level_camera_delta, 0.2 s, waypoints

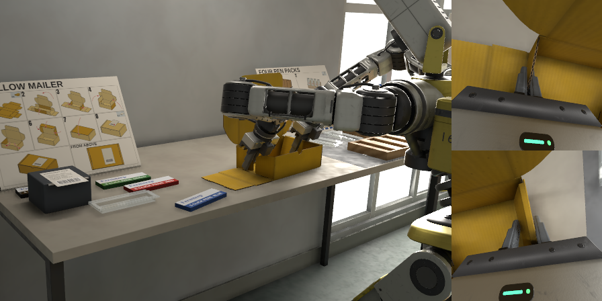R 255 435 1652, -26 90 34, 72 -5 69, 29. L 83 451 1510, -32 88 35, 73 0 68, 3. Base. Camera 474, 1 26 97, 100 -4 0

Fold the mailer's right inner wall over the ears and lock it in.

R502504502500499499490 L502507500499501499497 B500500500
